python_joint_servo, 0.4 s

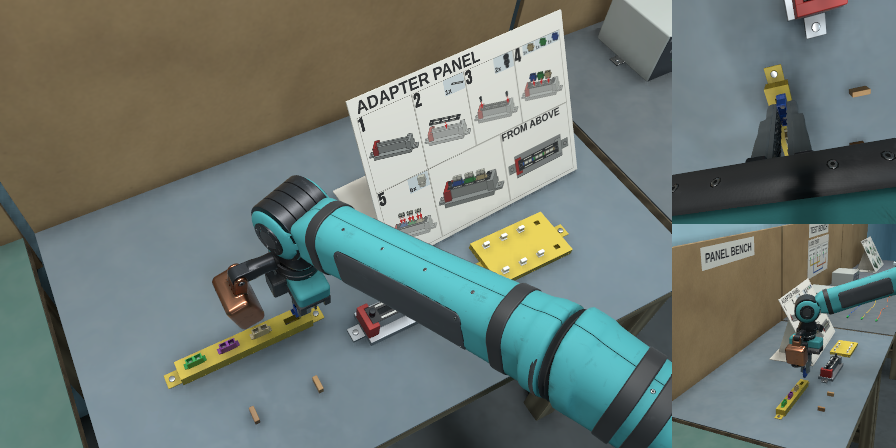R joints -28 2 107 0 71 -70, 591 277 73, 0 0 -100, -99 -12 0, 8. Camera 124 390 965, 54 -20 -82, -34 -94 0
arm.servo_j([-0.480, 0.027, 1.872, 0.004, 1.240, -1.214])
arm.gripper.move(0.008)

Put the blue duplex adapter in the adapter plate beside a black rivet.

arm.servo_j([-0.368, -0.076, 1.932, 0.002, 1.285, -1.324])
arm.gripper.move(0.000)
